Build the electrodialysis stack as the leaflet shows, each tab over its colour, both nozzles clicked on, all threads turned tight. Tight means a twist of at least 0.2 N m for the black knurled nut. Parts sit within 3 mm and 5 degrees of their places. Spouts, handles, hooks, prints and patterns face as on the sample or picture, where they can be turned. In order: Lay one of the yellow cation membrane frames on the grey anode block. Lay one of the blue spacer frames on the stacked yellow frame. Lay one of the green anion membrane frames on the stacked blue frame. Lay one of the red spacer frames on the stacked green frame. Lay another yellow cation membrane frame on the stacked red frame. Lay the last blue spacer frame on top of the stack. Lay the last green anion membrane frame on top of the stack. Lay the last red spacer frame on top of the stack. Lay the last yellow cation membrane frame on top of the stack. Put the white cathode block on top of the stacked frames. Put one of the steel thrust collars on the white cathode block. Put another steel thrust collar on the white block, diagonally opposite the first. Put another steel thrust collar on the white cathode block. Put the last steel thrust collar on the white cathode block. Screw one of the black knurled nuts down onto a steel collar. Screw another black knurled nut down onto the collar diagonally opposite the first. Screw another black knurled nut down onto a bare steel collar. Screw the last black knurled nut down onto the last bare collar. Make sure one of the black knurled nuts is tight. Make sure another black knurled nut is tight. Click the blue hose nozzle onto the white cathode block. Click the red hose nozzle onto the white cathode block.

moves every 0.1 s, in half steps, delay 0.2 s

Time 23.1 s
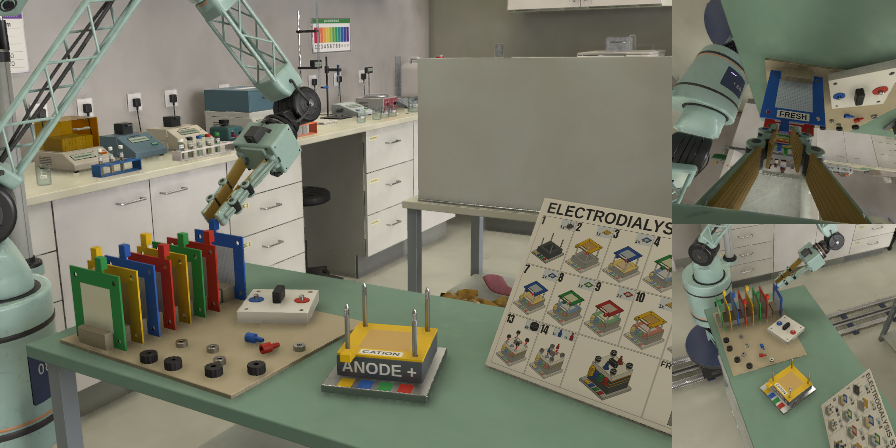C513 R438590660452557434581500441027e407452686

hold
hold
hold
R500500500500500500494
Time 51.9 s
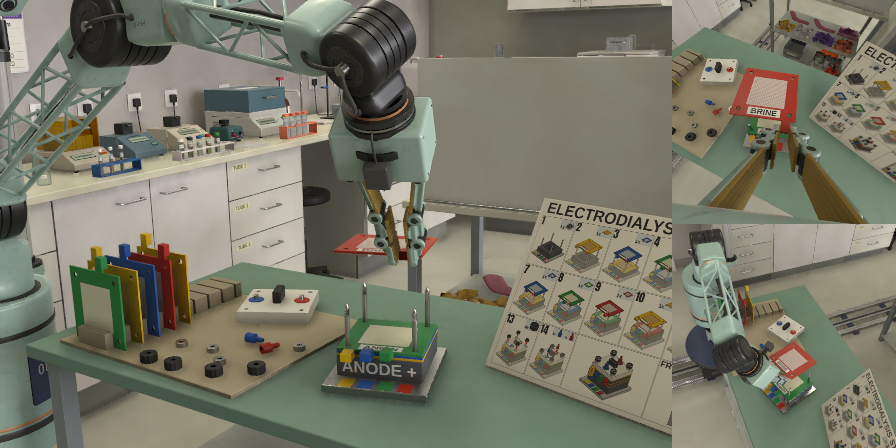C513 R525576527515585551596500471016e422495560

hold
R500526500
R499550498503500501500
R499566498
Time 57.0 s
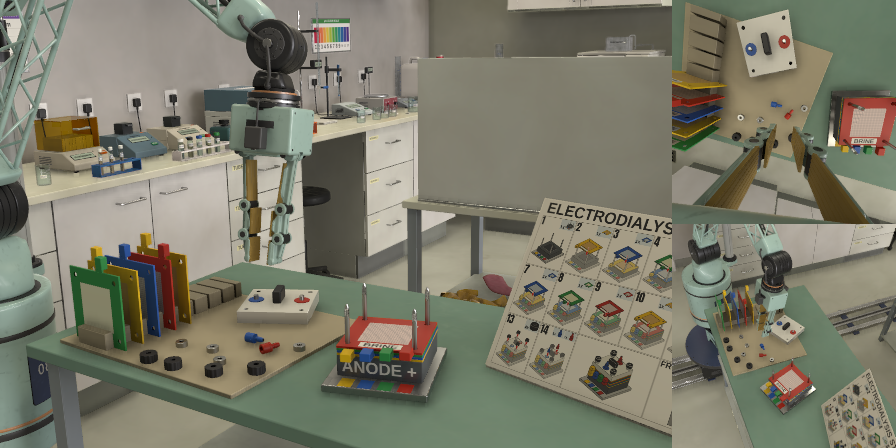C513 R468588580488598485590504456031e386438625

R429482591473506519500
R429482591475508520500
R429480591475508520500
R429482591475508520500
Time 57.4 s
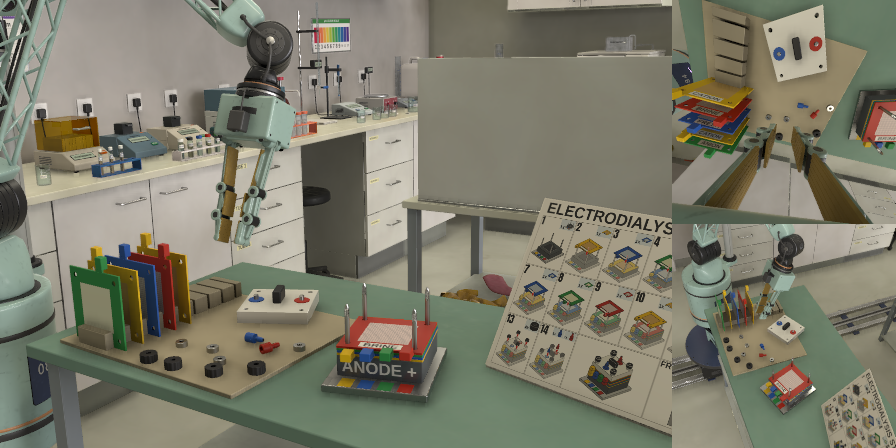C513 R453584598478591466587503452032e380433640

R430482593473508519500
R431482590473508519500
R429480591475508520500
R432482587475510520500
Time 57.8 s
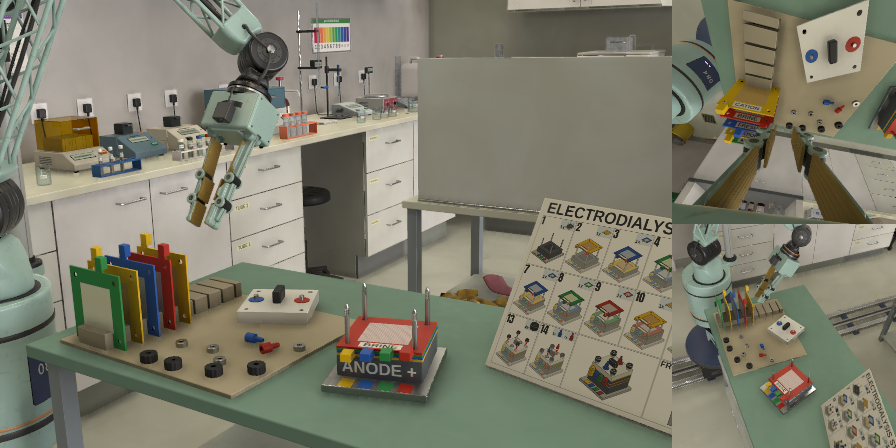C513 R438580616468580450585502448032e378432653

R437484582474510521500
R444494568477510519500
R451506551484508515500
R461524527491508510500
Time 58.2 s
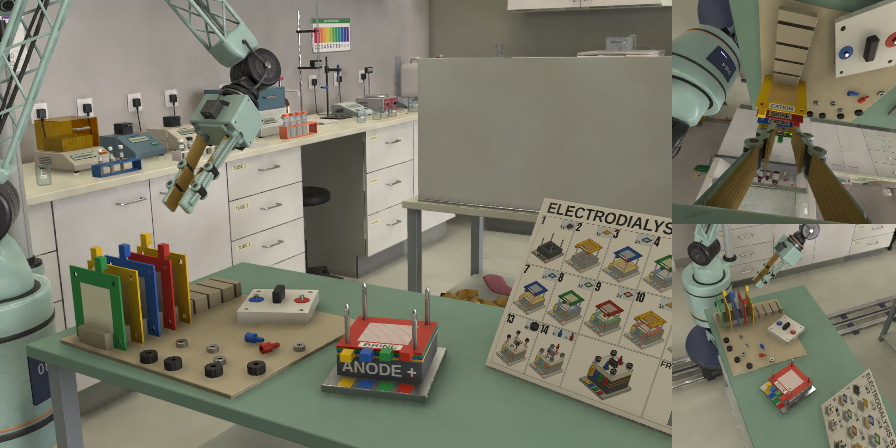C513 R424576633459566437583499445032e381434666

R471538507
R482536496
R490520495
R497508499
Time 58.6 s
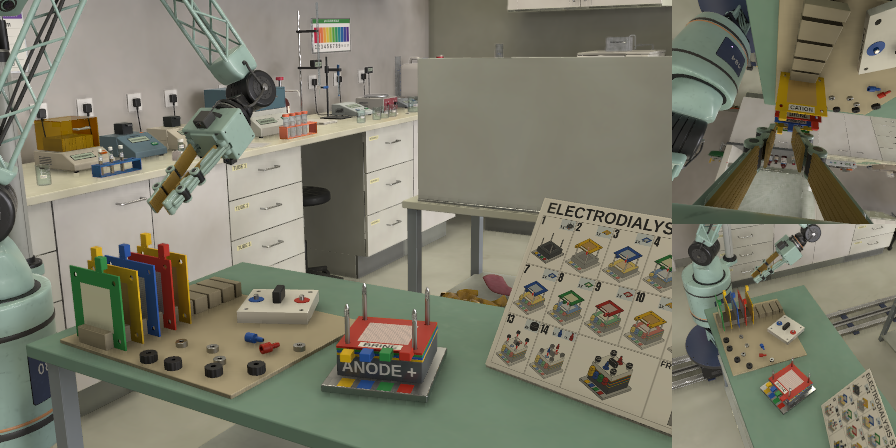C513 R415580640453557432582499442032e387438674

hold
hold
R500502500502500499495
R495512491
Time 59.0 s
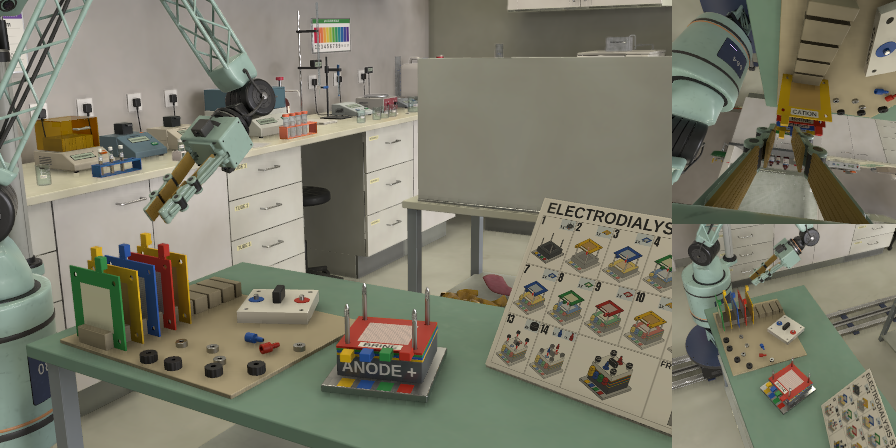C513 R413583639452557433581500441032e389439674

R487522483
R483526477
R483522477
R485518478
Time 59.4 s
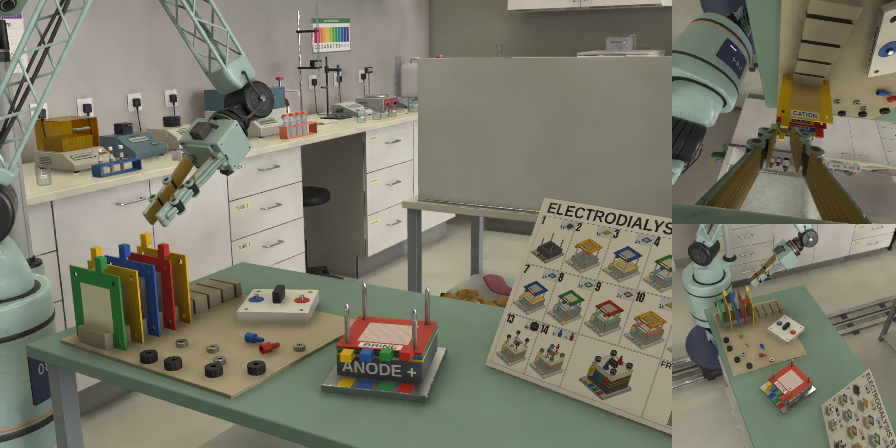C513 R412585637452557434581500441026e390439673

R487516482
R492510490
hold
hold
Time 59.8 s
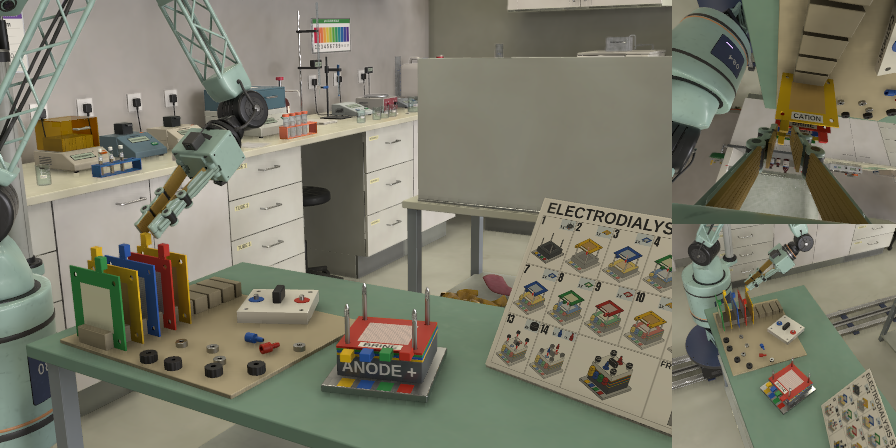C513 R409589633452557434581500441026e392440671

R500500500500500500486
hold
hold
hold
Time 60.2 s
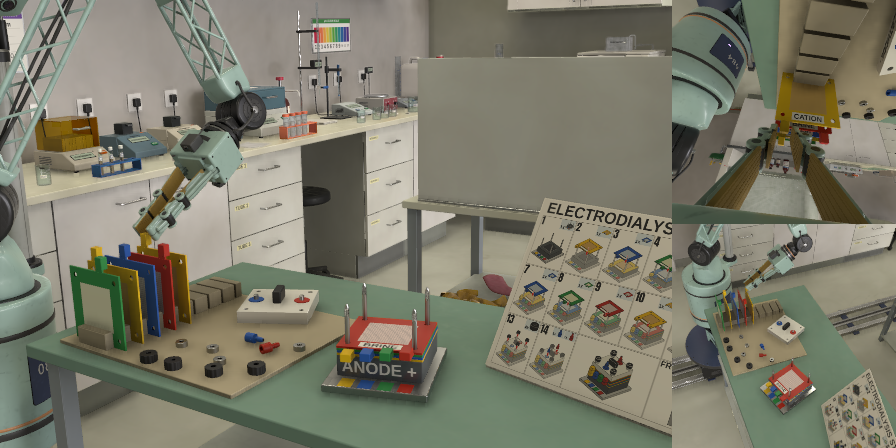C513 R409590632452557434581500441027e392440671

hold
hold
R500500500500500500495
hold
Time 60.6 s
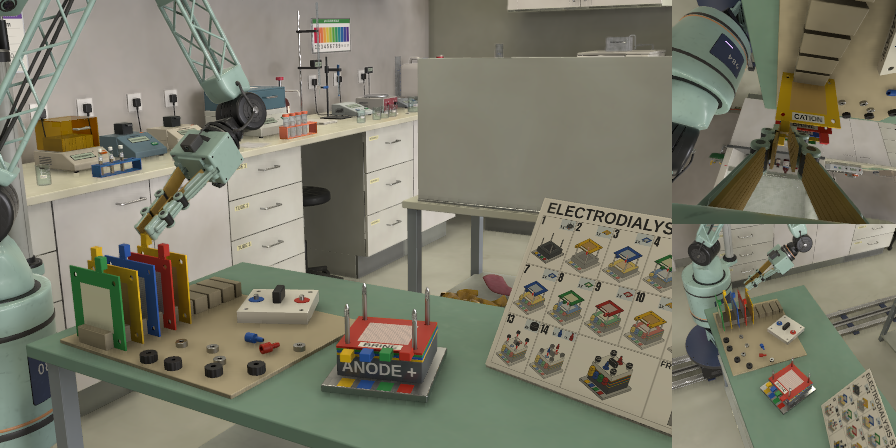C513 R409590632452557434581500441016e392440671

hold
R500472500
R502442499502500499500
R501418497509498495500
R507412495514496492500
R528424479522496490500
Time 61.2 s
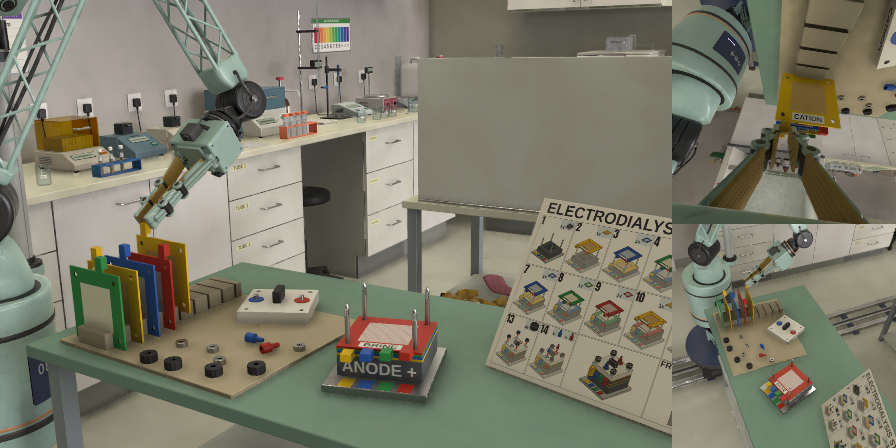C513 R409583632452559435581500441016e387437670

R561452453525496486500
R585478436527496486500
R592490433524494485500
R594494431522490483500
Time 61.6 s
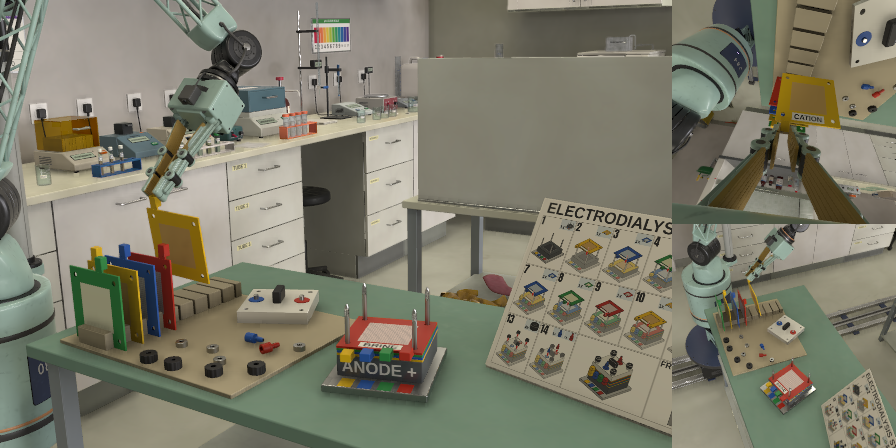C513 R417569626459573446582505443016e367428659

R595496428522490483500
R588500426523490481500
R582502422526492479500
R574502419528492479500
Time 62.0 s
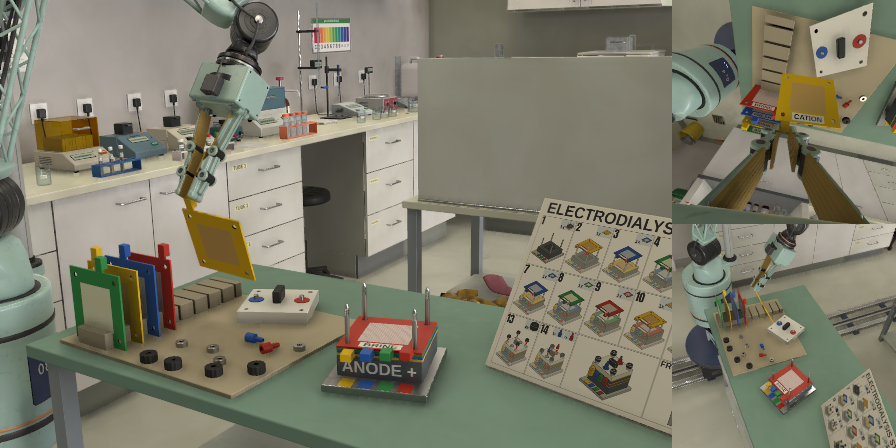C513 R436568613467586460585508447016e367428649

R570504414528492479500
R569504412526492479500
R571506409526492479500
R572506409528494479500
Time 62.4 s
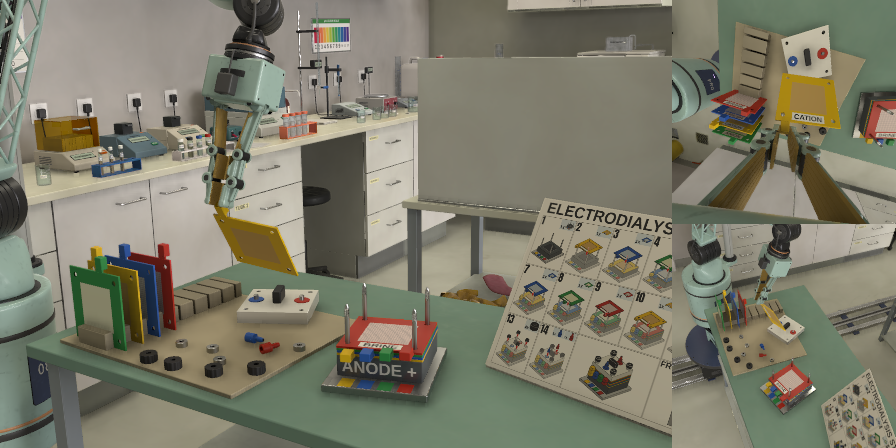C513 R451568596479596480588509453016e369429639

R572506407530494478500
R572506407531494480500
R572508407529494481500
R574510408529494481500
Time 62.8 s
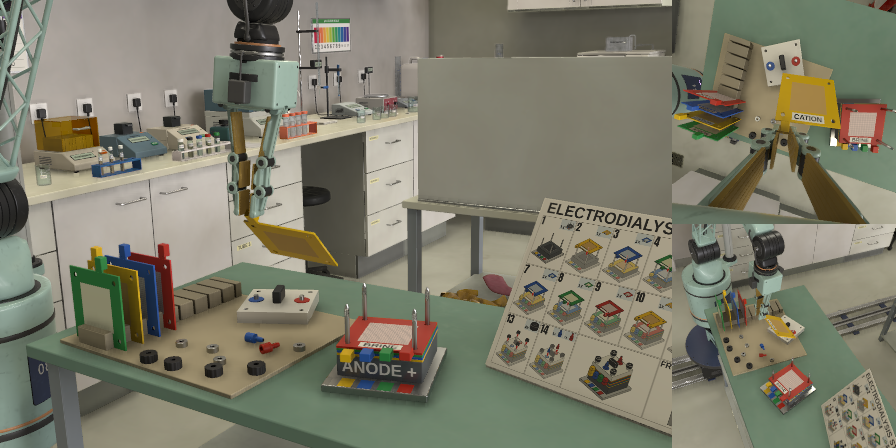C513 R466569578491600501591509459016e375433624

R572508409531494480500
R572508407531496480500
R572508407533496479500
R571508411531496480500
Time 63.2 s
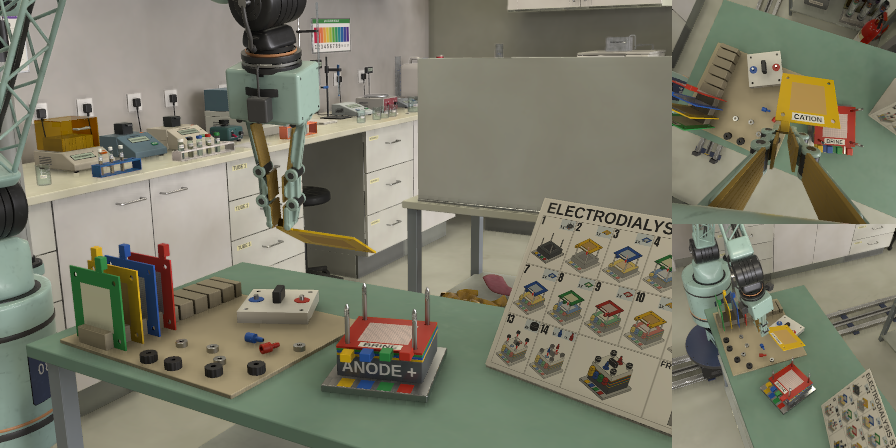C513 R481570560502597523594507465016e387443604

R570510414531496480500
R563512423529498481500
R550516434526498484500
R536526454520498486500
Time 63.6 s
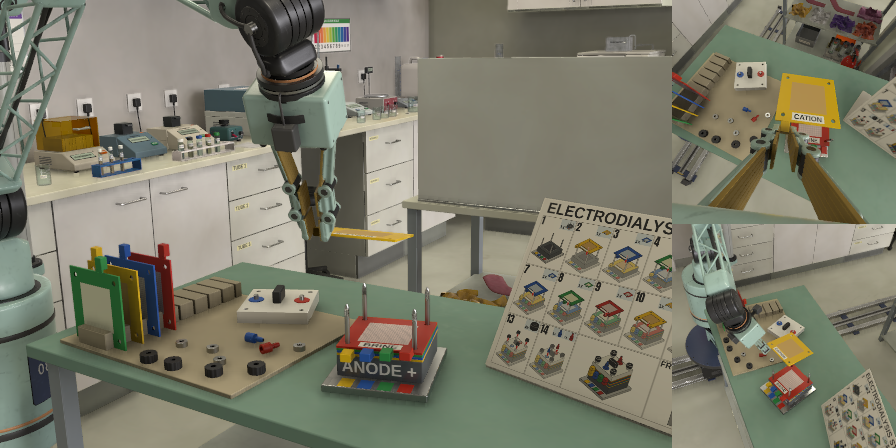C513 R495570542511589544595503470016e399459581

R524542472
R511544489
R504530499
R500512500
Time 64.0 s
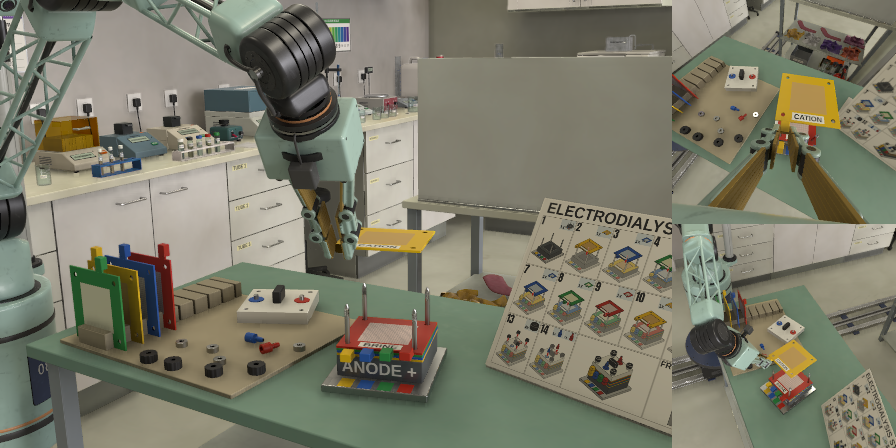C513 R502576533516582555596500472016e406474566

R500504500
hold
hold
hold
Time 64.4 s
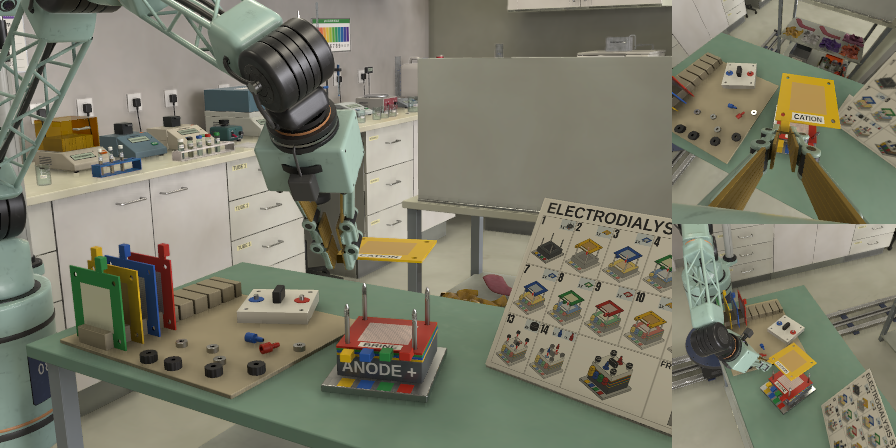C513 R502579533516583554596500471016e406475566

R500522500502500499500
R500546500
R502564499504502499500
R500564500
